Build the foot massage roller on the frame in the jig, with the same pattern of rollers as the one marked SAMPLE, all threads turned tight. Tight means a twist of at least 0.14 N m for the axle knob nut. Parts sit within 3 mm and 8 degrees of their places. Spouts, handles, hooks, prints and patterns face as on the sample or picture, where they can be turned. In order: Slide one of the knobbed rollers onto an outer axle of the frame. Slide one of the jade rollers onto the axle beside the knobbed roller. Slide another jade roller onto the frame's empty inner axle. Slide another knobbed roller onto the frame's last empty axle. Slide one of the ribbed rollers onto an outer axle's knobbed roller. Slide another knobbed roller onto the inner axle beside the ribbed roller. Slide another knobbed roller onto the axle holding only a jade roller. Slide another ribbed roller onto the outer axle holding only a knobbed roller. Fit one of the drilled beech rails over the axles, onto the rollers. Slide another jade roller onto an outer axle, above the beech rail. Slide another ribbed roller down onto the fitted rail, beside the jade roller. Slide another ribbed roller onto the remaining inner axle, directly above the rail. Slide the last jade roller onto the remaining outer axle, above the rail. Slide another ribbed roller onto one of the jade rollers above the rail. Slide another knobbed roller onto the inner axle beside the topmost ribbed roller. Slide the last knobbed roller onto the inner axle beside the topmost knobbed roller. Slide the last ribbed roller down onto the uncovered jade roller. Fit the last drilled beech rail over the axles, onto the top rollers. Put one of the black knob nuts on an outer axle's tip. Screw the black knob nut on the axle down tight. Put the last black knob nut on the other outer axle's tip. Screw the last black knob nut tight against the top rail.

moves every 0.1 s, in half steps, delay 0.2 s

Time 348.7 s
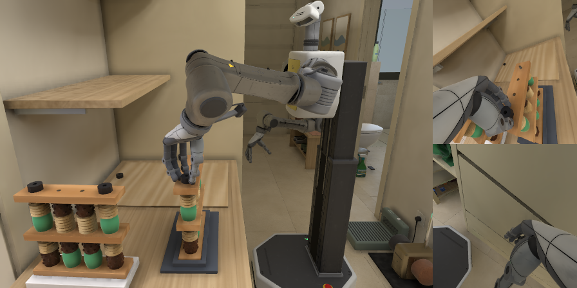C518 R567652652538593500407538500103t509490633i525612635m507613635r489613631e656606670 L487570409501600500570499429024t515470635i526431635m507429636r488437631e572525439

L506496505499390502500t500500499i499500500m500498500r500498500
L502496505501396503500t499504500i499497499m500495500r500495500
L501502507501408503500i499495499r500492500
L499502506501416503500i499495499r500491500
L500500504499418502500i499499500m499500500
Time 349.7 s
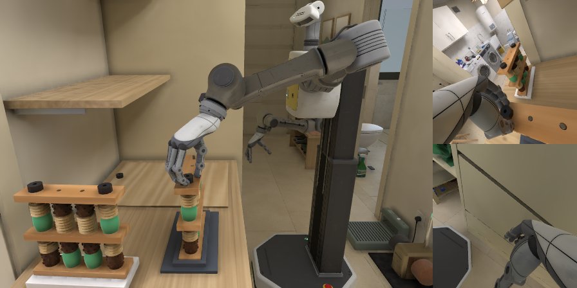C518 R568651652538593500407538500103t509490633i525612635m507613635r489613631e656606670 L487570410500600500565499576032t515473634i524425635m507425635r488425631e592504437

L499500502498392499500
L499500506499414497500
L501498507499442497500
L505496504499470497500
hold
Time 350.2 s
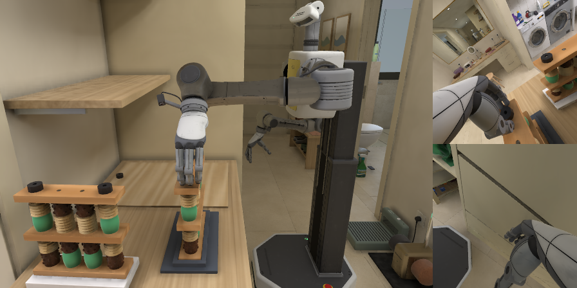C518 R567652652538593500407538500103t509490633i525612635m507613635r489613631e656606670 L486570409499600500490500600032t515473634i524425635m507425635r488425631e575526438

hold
hold
L502498501500506500500t500498500i500501500m500502500r500502500
L504498502500520500500t501494500i500504500m500505500r500505500
L506496501500554500500t501491500i500508500m500508500r500508500
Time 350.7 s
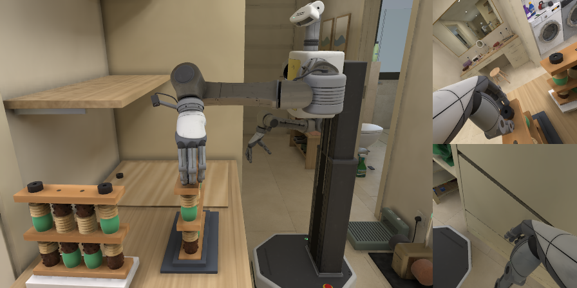C518 R568651652538593500407538500103t509490633i525612635m507613635r489613631e656606670 L487570409500600500487500599031t515473634i524425635m507426635r488425631e573527439

L505498503500590500500t502490500i500510500m500510500r500510500
L505496503500608500500t500499499i500506500m500501499r500504500
L507496503500612500500t501490497i500502499m500502498r500501500e579382506
L505498504502610501500t502482494i499505497m500504497e550384516
L502496505502606501500t502477492i498509496m500506497
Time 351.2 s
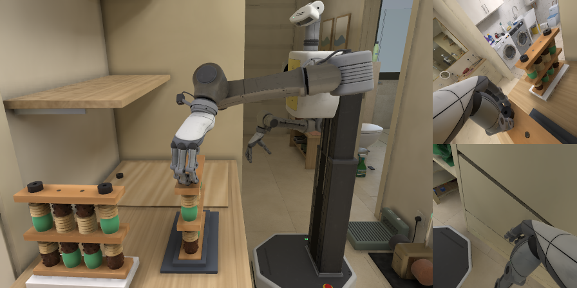C518 R568651652538593500407538500103t509490633i525612635m507613635r489613631e656606670 L488571409501600499556500583023t515469635i525431636m507430636r488435631e591509437

L502496501501596503500t502480493i498511496m499508497
L503494499501584503500t501482494i499513496m499511497r500501500
L503494499502580501500t501481494m500510497
L503494499500582500500t501481494
L502494501502590501500t501481494
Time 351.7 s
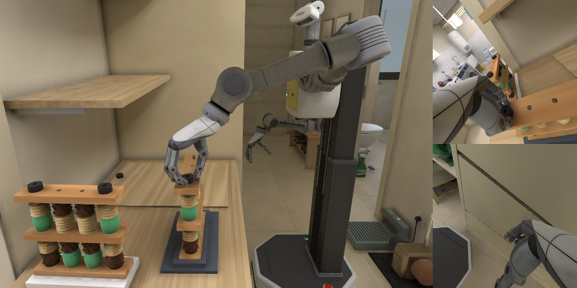C518 R568652652538593500407538500103t509490633i525612635m507613635r489613631e656606670 L488571409501600499599499514021t516466634i525430635m506429636r488435631e594499438

L503494499502596501500t502480494i498511497
L503494499502606501500t502480494
L501494503500598500500t502481494
L500496504501574498500t501482494i498513496
L502494505499544497500t501481494
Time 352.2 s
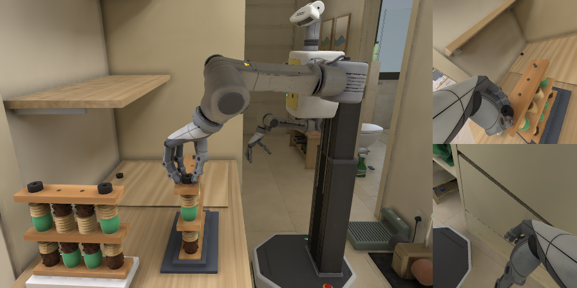C518 R568651652538593500407538500103t509490633i525612635m507613635r489613631e656606670 L488571408499600500577501436021t516466634i526429636m507428636r488435631e577524438

L504494506499520497500t501481493
Lt501481493i498512496
Lt502480493
Lt502480494
Lt502480494i498511497
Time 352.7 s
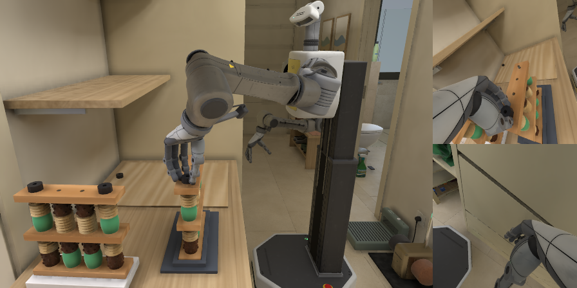C518 R568651652538593500407538500103t509490633i525612635m507613635r489613631e656606670 L487571409500600500562500422021t516467634i525431635m507429636r488435631e568526440

Lt502480494
L504492506t502479493
Lt502479493
Lt502479493
Lt502479493
Lt502479493
Lt501483495i499508498m500507498
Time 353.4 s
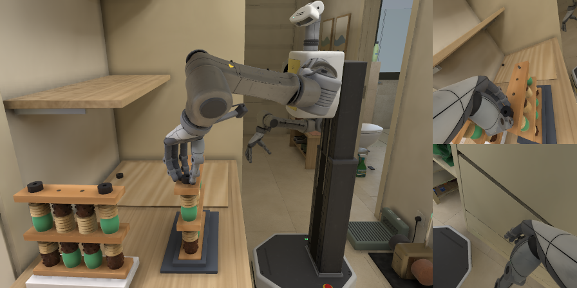C518 R567651652538593500407538500103t509490633i525612635m507613635r489613631e656606670 L487571409500600500562500422021t516467634i525431635m507429636r488435631e568526440

L504492506500494500500t500494498i500503499m500503499
L504492506500484500500t500501500i500499500m500499500
L505492503500450500500r500499500e571476480
L504492502500412500500m500499500r500498500e612436477
L505494503499394502500t500500499i500499500m500499500r500498500
L505498504499392502500t500502500i500498500m500498500r500497500
L502500505501402503500t499505500i499496499m500496499r500494500
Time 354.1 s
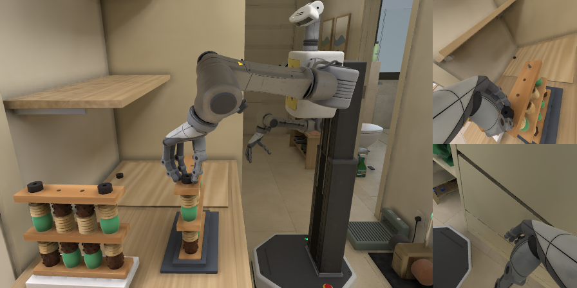C518 R568652652538593500407538500103t509490633i525612635m507613635r489613631e656606670 L488570409501600499590499456025t515469634i525428636m507427636r488434631e587514436

L500500504500410504500i499496499m500496499r500491500
L500500504498418504500i500498500m500498499
L502500505499418502500i501501500m500501500r500497500
L502498505499416502500m500502500
L501496503499408502500i500501500m500502500
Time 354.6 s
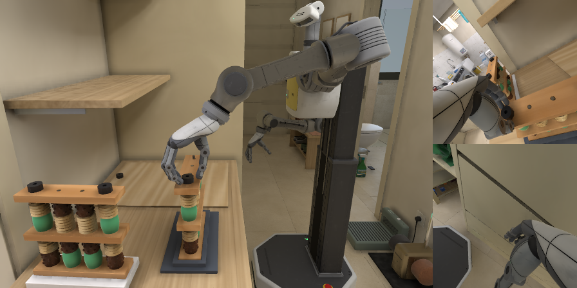C518 R567652652538593500407538500103t509490633i525612635m507613635r489613631e656606670 L488570410501600500594499535034t515474634i525424635m507423635r488424631e594497439

L500496500499398502500
L500498500497390501500
L499498502498388499500
L498498504498400499500
L499498506499426497500
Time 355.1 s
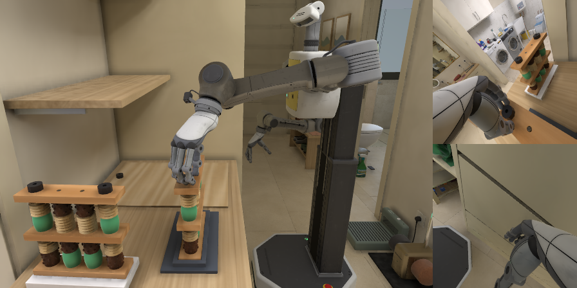C518 R568651652538593500407538500103t509490633i525612635m507613635r489613631e656606670 L488570409499600501532500595033t515474634i525425635m507425635r488424631e584519436

L502498505499454497500
L505498504499478497500
L505498503
hold
hold
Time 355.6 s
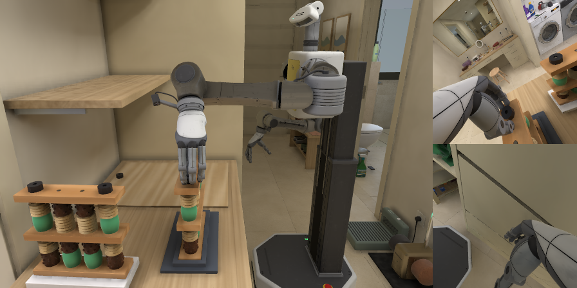C518 R568652652538593500407538500103t509490633i525612635m507613635r489613631e656606670 L487570410499600500485500599033t515474634i525425635m507425635r488425631e573528439

hold
hold
L502500501
L503500499
hold
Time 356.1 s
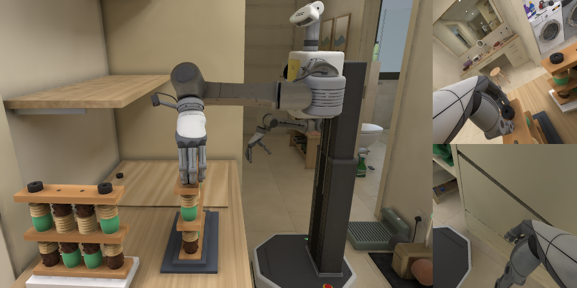C518 R568652652538593500407538500103t509490633i525612635m507613635r489613631e656606670 L487570410500600500485500599033t515474634i525425635m507425635r488425631e573528439

hold
hold
L501496503500508500500t500498500i500502500m500502500r500503500e505490498
L501496503500520500500t501494500i500505500m500506500r500506500
L502496501500554500500t501491500i500508500m500509500r500509500
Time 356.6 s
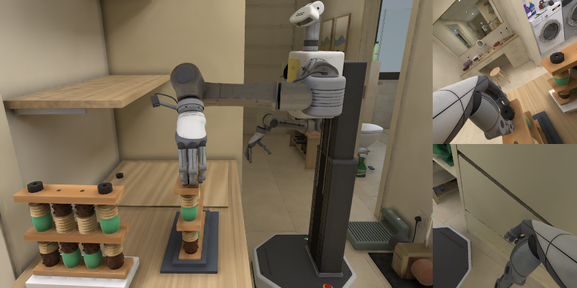C518 R567651652538593500407538500103t509490633i525612635m507613635r489613631e656606670 L487570409500600500487500599032t515474634i525425635m507425635r488425631e573527439

L504498502500588500500t502490500i500510500m500510500r500510500
L506496501500608500500t500497499i500501499m500500499r500503500
L507498503502614501500t501488496i499502498m500501498e580382504
L505498504502610501500t502480493i498506497m499504497
L504496502502606501500t502479493i499510497m499506498
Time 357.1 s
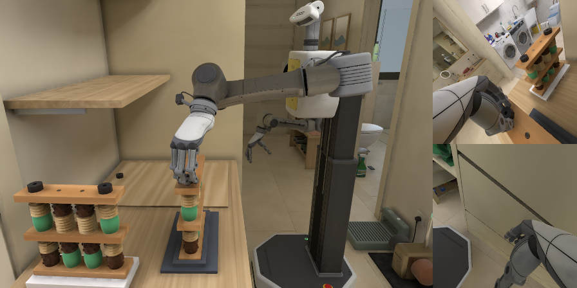C518 R568651652538593500407538500103t509490633i525612635m507613635r489613631e656605670 L487571409501600500557499582023t515469634i525431635m507430635r488434631e591510436

L501496498501598503500t501481494i499512497m500508497r500501500
L502496496501586503500t501482494m500509497
L503494497501582503500t501482494
L501494498502586501500t501481494
L501494498502592501500t501482494
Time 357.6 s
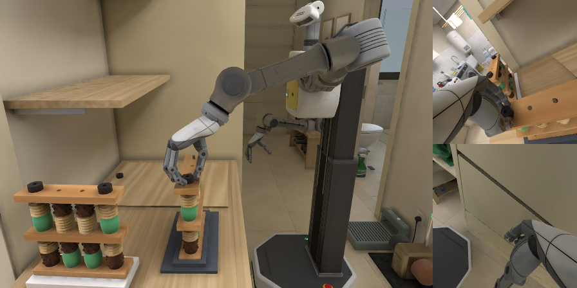C518 R568652652538593500407538500103t509490633i525612635m507613635r489613631e656606670 L487571409501600499599499513021t516467634i525431635m506429635r488435631e594501438

L502494496500598500500t501481494
L503496497500606500500t501481494
L502496501502596501500t501482494
L500496504503572499500t501482494
L501496503501542498500t501482494
